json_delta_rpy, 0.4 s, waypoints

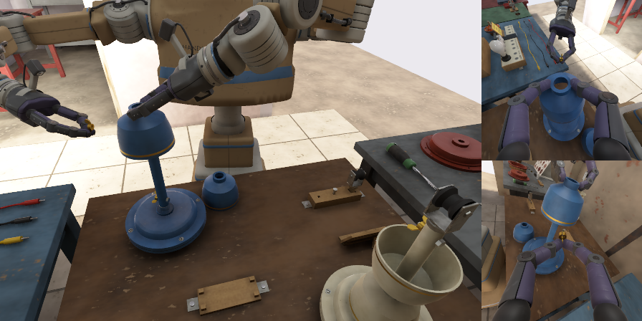R 419 -277 983, 30 89 -33, 93 -20 31, 0, tips 0 -5 145, 0 7 146. L 444 -149 1048, -19 -84 -50, -98 22 0, 28, tips 0 21 145, 0 -23 146. Base. Camera 889 9 1263, -79 3 -61, 4 100 1

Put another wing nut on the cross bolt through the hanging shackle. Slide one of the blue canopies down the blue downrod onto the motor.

{"right": {"position": {"x": 0.5, "y": -0.1, "z": -0.1}, "rotation": {"roll": 0.0, "pitch": -0.2, "yaw": 0.1}, "thumb": {"thumb_x": 0.0, "thumb_y": 9.0, "thumb_z": -4.0}, "index": {"index_x": 0.0, "index_y": -16.0, "index_z": -8.0}}, "left": {"position": {"x": 0.3, "y": 0.5, "z": -28.1}, "rotation": {"roll": 0.0, "pitch": 0.1, "yaw": 0.0}, "grip": 0.10, "thumb": {"thumb_x": 0.0, "thumb_y": -23.1, "thumb_z": -9.6}, "index": {"index_x": 0.0, "index_y": 34.8, "index_z": -15.8}}, "base": {"forward": 0.0, "left": -0.1, "turn_left": 0.0}}
